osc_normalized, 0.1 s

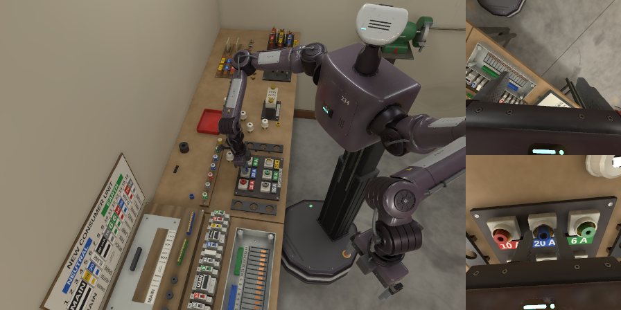R 387 -216 55, -16 12 -98, -59 -81 0, 34. L 404 481 470, 0 0 -100, 0 100 0, 110. Base. Camera 771 594 1249, -24 -59 -77, -90 43 -5

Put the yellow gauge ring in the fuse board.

[0.002, -0.001, 0.022, 0.000, 0.000, 0.000, 0.39, 0.000, 0.000, 0.000, 0.000, 0.000, 0.000, -1.00, 0.000, 0.000, 0.000]
